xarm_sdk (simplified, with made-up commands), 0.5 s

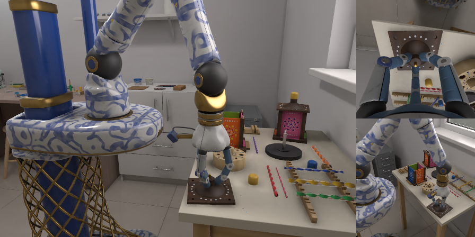R 419 -188 35, 1 0 -100, 38 93 0, 18, tips 0 -17 146, 15 8 146, -14 8 146. Base. Camera 463 -757 363, -20 94 -28, 98 21 -2
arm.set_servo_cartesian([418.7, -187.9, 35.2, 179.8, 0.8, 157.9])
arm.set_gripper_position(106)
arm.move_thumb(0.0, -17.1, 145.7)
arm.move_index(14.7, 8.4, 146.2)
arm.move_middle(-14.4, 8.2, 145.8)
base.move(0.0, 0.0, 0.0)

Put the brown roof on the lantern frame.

arm.set_servo_cartesian([421.0, -167.2, 94.1, 179.8, 0.9, 156.9])
arm.set_gripper_position(16)
arm.move_thumb(0.0, -1.2, 137.4)
arm.move_index(-6.5, -4.1, 132.9)
arm.move_middle(5.5, -2.8, 133.9)
base.move(0.1, 0.1, 0.0)
